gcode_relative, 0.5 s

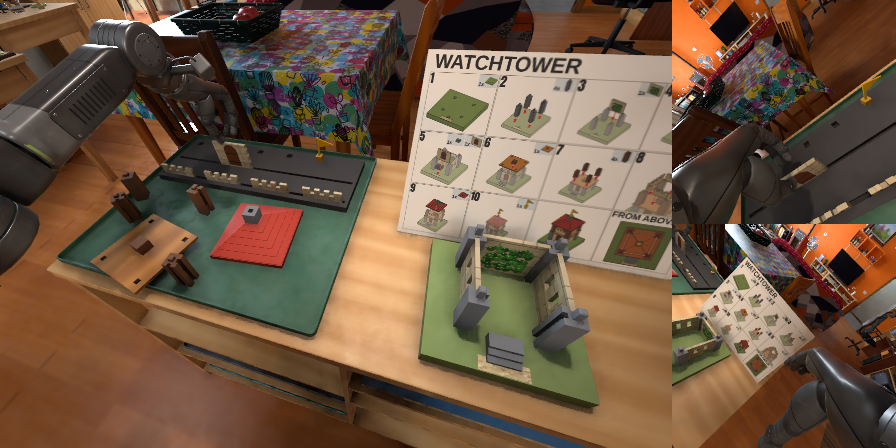R 429 -431 307, 0 0 -100, 98 22 0, 96, tips 15 -12 123, 21 106 124, 4 106 125, -13 107 122, -28 104 102. L 759 369 105, 0 1 -100, -99 14 0, 21, tips 15 -28 124, 24 -65 126, 6 -65 125, -10 -40 66, -22 -39 60. Base. Camera 252 16 418, 65 16 -75, 17 -98 -6

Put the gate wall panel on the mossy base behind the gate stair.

T2 G91 G1 X-1.2 Y-1.1 Z-24.1 A0.0 B0.1 C0.2 S21.3
